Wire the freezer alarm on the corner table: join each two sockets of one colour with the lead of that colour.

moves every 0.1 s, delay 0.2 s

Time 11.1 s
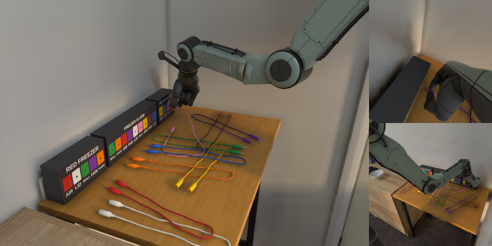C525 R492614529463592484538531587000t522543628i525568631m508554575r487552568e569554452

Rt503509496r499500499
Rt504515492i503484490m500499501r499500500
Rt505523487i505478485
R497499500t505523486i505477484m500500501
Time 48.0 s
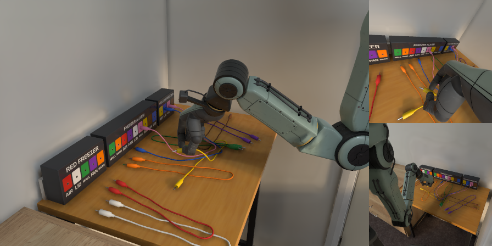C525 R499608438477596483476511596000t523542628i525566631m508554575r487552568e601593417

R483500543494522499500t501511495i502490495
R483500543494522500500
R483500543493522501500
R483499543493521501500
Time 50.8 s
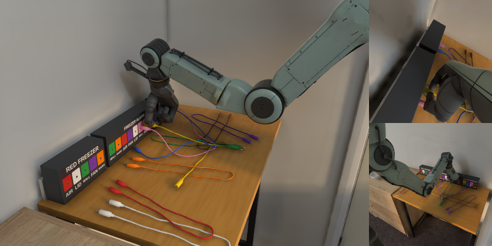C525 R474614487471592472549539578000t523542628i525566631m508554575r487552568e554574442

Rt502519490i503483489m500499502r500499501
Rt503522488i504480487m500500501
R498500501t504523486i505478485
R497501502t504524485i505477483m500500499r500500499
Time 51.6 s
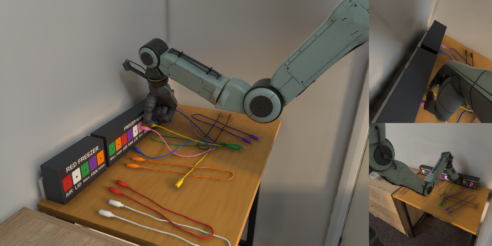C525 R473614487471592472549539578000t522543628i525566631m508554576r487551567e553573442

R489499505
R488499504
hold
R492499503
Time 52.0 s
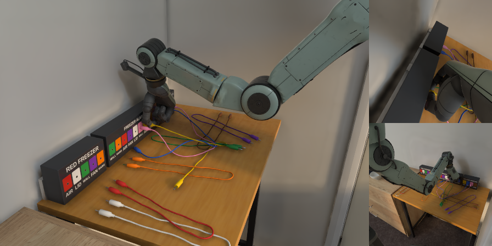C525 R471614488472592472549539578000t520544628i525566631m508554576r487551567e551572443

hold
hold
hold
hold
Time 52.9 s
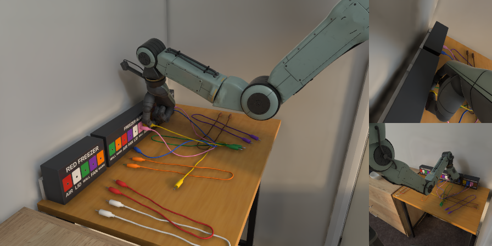C525 R471614489471592472549539578000t519544628i526566632m508554576r487551567e551572443

R501497499i500499499
R505488497501496500500t500497500i499501499
R509479493503491499500t501494500i499506499m500499503r500499502
R513481481505484499500t502494500i499507497m500499507r500499506
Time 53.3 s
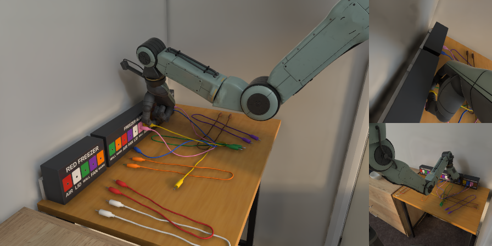C525 R471613488471592472549539578000t519543628i524569632m508554576r487551567e552572443

R516489470506478500500i499505499m500500507r500498509
R515496465506473501500t502499501m500500507r500498508
R513500465506471501500m500500507r500499506
R513503465505471501500i500499500
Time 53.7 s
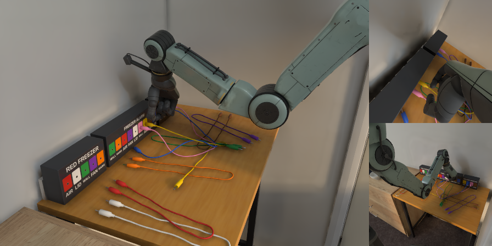C525 R477606481478594473530533590009t520537628i523576630m508553582r487550573e558577438

R513503465505471502500r500500502
R512502465504471503500m500500502
R512502464504471504500
R512502464503470505500
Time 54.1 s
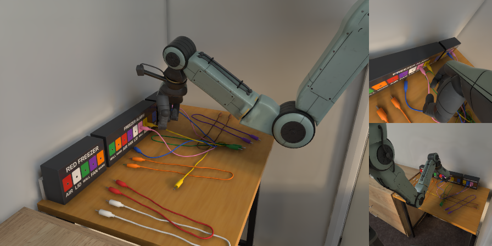C525 R483606465487596474486524596008t522537629i524576630m508553588r487549579e571586429

R512502465503470505500
R512502465502471505500
R512502465501471505500
R511502465501471506500
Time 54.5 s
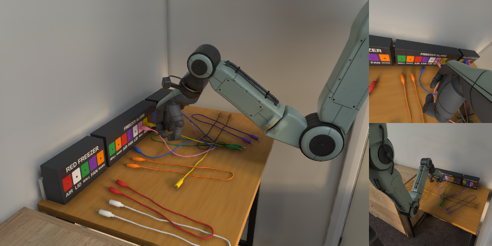C525 R489607449493597476443516581008t522537629i524575630m508553590r487548579e586591423

R511504467500472506500
R511509468499476506500
R510513471498481506500
R507518479498487505500
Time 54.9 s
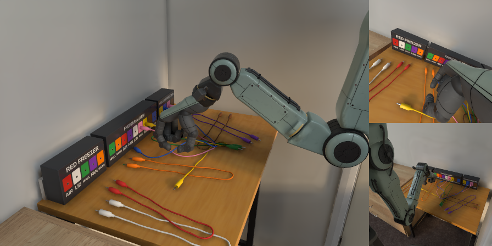C525 R494608434495597476413507548008t522537629i524575630m508553590r487548579e599593419

R504519488499492504500
R502513495
hold
hold
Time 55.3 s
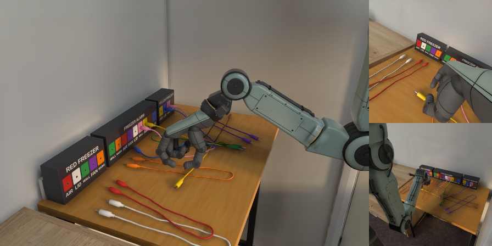C525 R497615424493596474404501528008t522537629i524575630m508553590r487548579e609593417

hold
R498510496
R497519493499501500500
R498519495
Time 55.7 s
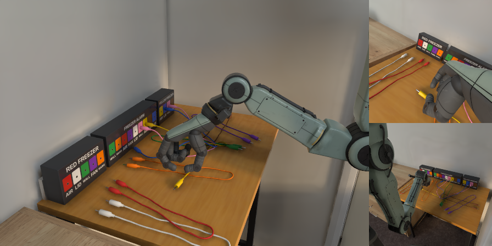C525 R497617424493596474404500528008t522537629i524575630m508553590r487548579e610593417

R500514498
R500510500
R500507500t500501500i500499500
R500504500t501504500i501495500
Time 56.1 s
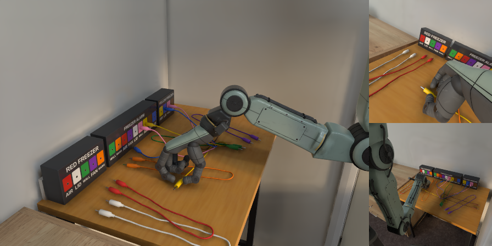C525 R497624422493596473404501528008t522537629i524575630m508553590r487548579e612593416

R500503500
Rt500503500i500495500
Ri500495500
R500503500
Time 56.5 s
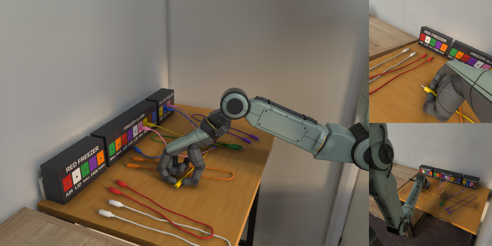C525 R497625422492596473404500529003t523540628i524571630m508553590r487548579e613593416

R500503500t500499500i500499500
Rt500503499i500497498m500500497r500500498
Rt501507497i502493496m500499496r500500496
Rt501508497i502492496
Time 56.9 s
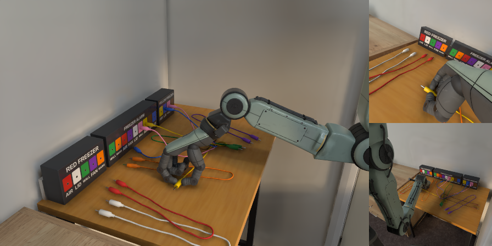C525 R496625422492596473404500529001t523540628i524568630m508553590r487548579e613593416

Rt501509497i502492497m500500496r500500496
Ri501492497m500500496r500500497
Rt501509497m500500496r500500497
Rt501509497m500500496r500501497
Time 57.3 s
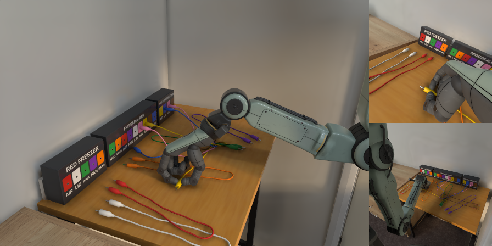C525 R497626422492596473404500529000t523542627i526566629m508552584r487549575e613593416

R500498500i501492496m500500496r500501497
R500493501500501500500
R501484504501503501500t502508497i501493496m500500497r500501497
R503477508501506502500t501504499i500496498m500501497
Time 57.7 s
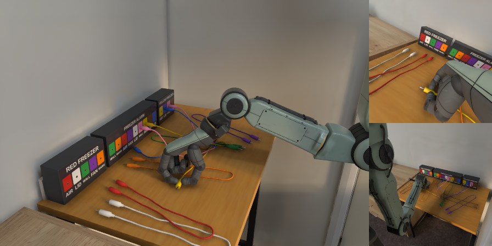C525 R497625422492596473404500529000t522543628i525567630m508552579r487549571e613593416

R505469515502514504500t501503499
R507466524503521504500t501504498m500502498r499502499
R510477535503525504500t502506498i501495498
R511491544503526504500t502507497i501494497
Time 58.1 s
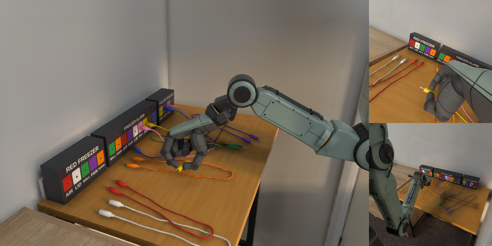C525 R498614427484596477410495544000t522542628i525567630m508553576r487550568e614593416

R509498549504526504500t502508497i502493496
R507500550505527503500t502508496i502492495
R504501549505527502500t502509496i502491495
R502501549505527502500
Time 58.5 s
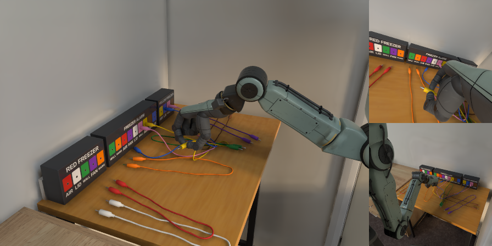C525 R501609447472595490434488574000t523543628i525567630m508555575r486552568e618593415

R500501550506527502500t502510496i501490495
R498500550506527501500
R495500549506527501500
R492500549507527500500
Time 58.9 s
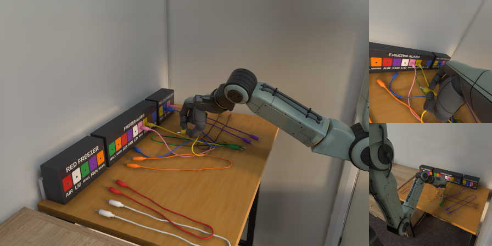C525 R502609470469595509469481593000t523543628i525566630m508555575r486552568e612593416

R490500549507527499500
R489500548506526499500
R487500547506525499500
R486500546506524499500
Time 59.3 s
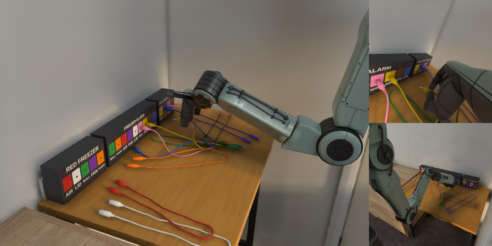C525 R499609492476593528508473596000t523543628i525566630m508555575r486552568e595592421

R487505537505518498500
R488511526504511498500
R491509515502506499500
R494502506
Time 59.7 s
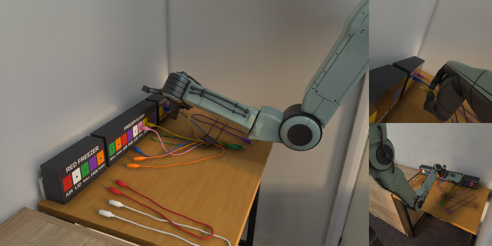C525 R494611511489591540536466587000t523543628i525566630m508555575r486552568e574587429

R497499502t502508497i502492496
Rt501505498i501495497r500500499
Rt501504499i500496498
Ri500496498
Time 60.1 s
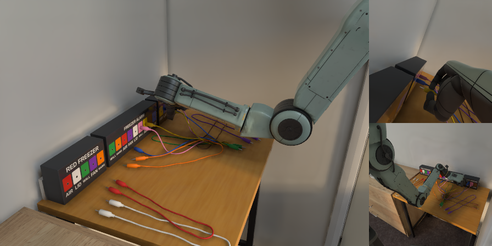C525 R491612513491590542539465585000t523543628i525567631m508555575r486552568e569584432

hold
R498501501
R493503502500501499500
R489504504500502499500
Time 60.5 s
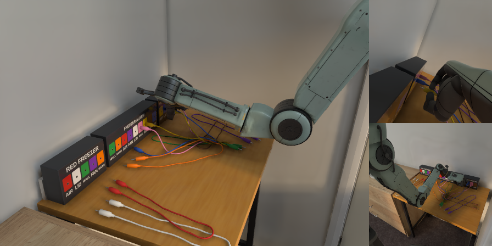C525 R491612514490590542539465585000t523542629i525567631m508555575r486552567e569584432

R490503503
R493501502
R496500502500500500500
R497499502
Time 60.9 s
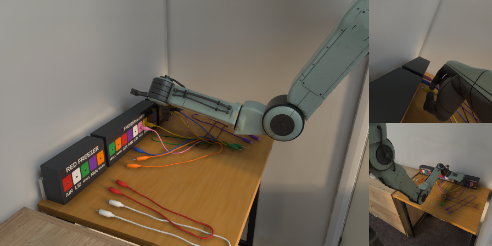C525 R487614515492590542540464584000t523542629i525567631m508555575r486552567e564582433

R496500502
hold
R498500501
Rt502506497i501494497r500500501
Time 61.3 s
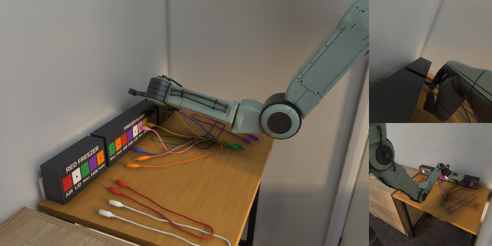C525 R486614516492590542540464584000t522542629i525567631m508555575r486552567e562581434

Rt502507497
Rt502508496i501492496
Rt503509496i502491495
hold
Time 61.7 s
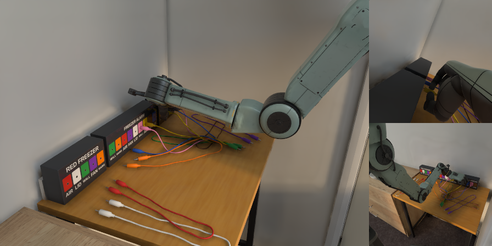C525 R486614516492590542540464584000t522542628i525567631m508555575r486552568e562581434

Rt503510496i502490495
hold
R499500500
hold
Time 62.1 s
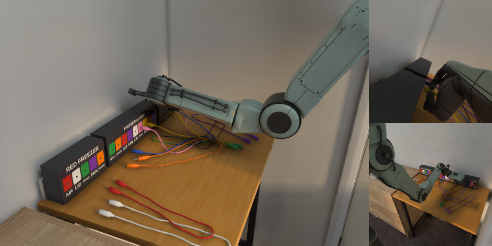C525 R486614516492590542540464584000t523543628i525566631m508555575r486552568e562581434

Rt502511495i502490494m500500501
Rt503518490i503483489m500499502r500499501
Rt504524486i505478484m500499501
R498500500
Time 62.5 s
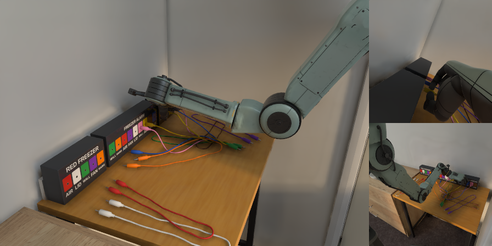C525 R486614516492590542540464584000t523543628i525566631m508554576r486552568e562581434

R497500501t504524486i504477484r500500499
R495500502
R493500502
R492500502
